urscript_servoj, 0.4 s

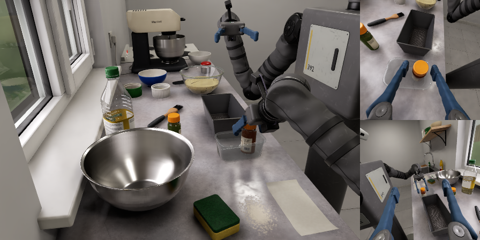R joints 12 29 41 137 -90 113 -55, 301 -227 298, 19 98 -7, 98 -19 -1, 124. L joints 31 50 -32 137 -116 88 -50, 351 73 86, 0 -74 -67, -100 0 0, 64. Camera 649 771 474, -12 -89 -43, -99 15 -3
servoj([0.2152, 0.5057, 0.7154, 2.3965, -1.5673, 1.9642, -0.9559]) # right
rq_move(0) # right
servoj([0.5471, 0.8794, -0.5586, 2.3955, -2.0245, 1.5361, -0.8686]) # left
rq_move(122) # left

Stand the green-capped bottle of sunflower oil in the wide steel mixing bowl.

servoj([0.5720, 0.8947, -0.5328, 2.3943, -1.9881, 1.5576, -0.8713]) # left
rq_move(120) # left
